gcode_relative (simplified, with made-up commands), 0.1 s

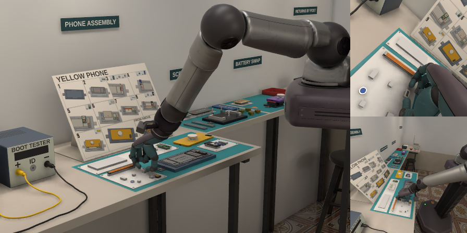R 565 37 4, 0 0 -100, 89 -45 0, 13, tips 17 27 107, 17 66 108, 6 44 74, -10 40 66, -22 40 59. Camera 58 1382 525, 28 -93 -24, -96 -29 0

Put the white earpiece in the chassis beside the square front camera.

G91 G1 X0.0 Y0.0 Z0.0 A0.0 B0.0 C0.0 S7.8
M100 (thumb) 1.1 5.2 0.0
M100 (index) 1.0 -5.9 0.1
